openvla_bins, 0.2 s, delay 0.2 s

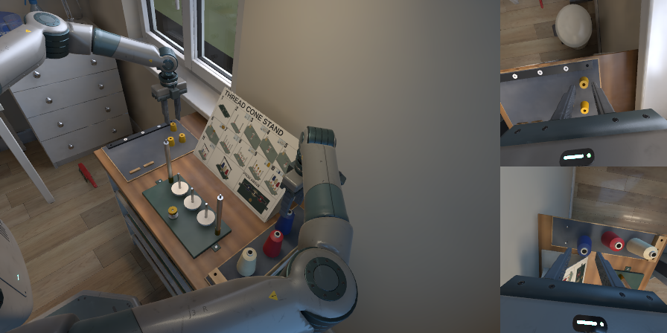R 124 120 819, -12 68 72, -72 44 -54, 60. L -329 -202 1148, -12 69 72, 72 -43 54, 40. Base. Camera 798, 13 -68 -72

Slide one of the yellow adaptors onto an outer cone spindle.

128 128 128 128 128 128 119 128 128 128 128 128 128 80 128 128 128
